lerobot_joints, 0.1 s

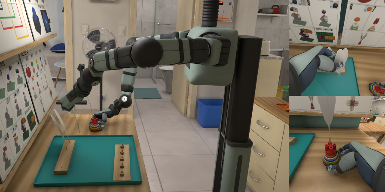R joints 88 8 3 87 -35 45 13, 541 -116 813, 25 67 -70, 93 -35 0, 30, tips 13 9 105, 13 66 106, 5 38 52, -8 36 47. L joints 94 42 72 92 36 12 8, 606 119 996, 10 -74 -66, -82 -44 37, 0, tips 13 -33 104, 19 -42 105, 6 -43 105, -8 -36 46. Torso joints 818. Base. Camera 325 1257 1364, -1 -96 -27, -100 0 4
{"right_j1.pos": 87.5, "right_j2.pos": 8.3, "right_j3.pos": 2.6, "right_j4.pos": 86.9, "right_j5.pos": -34.7, "right_j6.pos": 44.8, "right_j7.pos": 12.8, "right_grip.pos": 38, "right_thumb_x.pos": 12.8, "right_thumb_y.pos": 9.2, "right_thumb_z.pos": 104.7, "right_index_x.pos": 13.4, "right_index_y.pos": 66.4, "right_index_z.pos": 105.5, "right_middle_x.pos": 5.4, "right_middle_y.pos": 38.1, "right_middle_z.pos": 52.3, "right_ring_x.pos": -8.4, "right_ring_y.pos": 35.8, "right_ring_z.pos": 47.2, "left_j1.pos": 93.7, "left_j2.pos": 42.2, "left_j3.pos": 72.2, "left_j4.pos": 92.5, "left_j5.pos": 35.6, "left_j6.pos": 11.6, "left_j7.pos": 7.8, "left_grip.pos": 0, "left_thumb_x.pos": 12.7, "left_thumb_y.pos": -33.1, "left_thumb_z.pos": 104.1, "left_index_x.pos": 19.3, "left_index_y.pos": -42.1, "left_index_z.pos": 105.0, "left_middle_x.pos": 5.5, "left_middle_y.pos": -43.2, "left_middle_z.pos": 104.8, "left_ring_x.pos": -8.3, "left_ring_y.pos": -36.0, "left_ring_z.pos": 46.4, "t1.pos": 817.7, "forward.pos": 0.0, "left.pos": 0.0, "turn_left.pos": 0.0}

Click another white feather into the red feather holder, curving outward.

{"right_j1.pos": 87.3, "right_j2.pos": 10.6, "right_j3.pos": 11.8, "right_j4.pos": 91.1, "right_j5.pos": -21.2, "right_j6.pos": 52.9, "right_j7.pos": 19.0, "right_grip.pos": 19, "right_thumb_x.pos": 13.6, "right_thumb_y.pos": 21.6, "right_thumb_z.pos": 103.7, "right_index_x.pos": 14.2, "right_index_y.pos": 54.6, "right_index_z.pos": 104.1, "right_middle_x.pos": 5.4, "right_middle_y.pos": 38.1, "right_middle_z.pos": 52.2, "right_ring_x.pos": -8.4, "right_ring_y.pos": 35.9, "right_ring_z.pos": 47.2, "left_j1.pos": 92.8, "left_j2.pos": 33.1, "left_j3.pos": 74.4, "left_j4.pos": 95.3, "left_j5.pos": 41.7, "left_j6.pos": 25.2, "left_j7.pos": 22.6, "left_grip.pos": 0, "left_thumb_x.pos": 13.8, "left_thumb_y.pos": -42.5, "left_thumb_z.pos": 100.6, "left_index_x.pos": 18.1, "left_index_y.pos": -37.3, "left_index_z.pos": 103.0, "left_middle_x.pos": 5.0, "left_middle_y.pos": -39.1, "left_middle_z.pos": 102.8, "left_ring_x.pos": -8.3, "left_ring_y.pos": -36.0, "left_ring_z.pos": 46.3, "t1.pos": 818.0, "forward.pos": 0.0, "left.pos": 0.1, "turn_left.pos": 0.0}
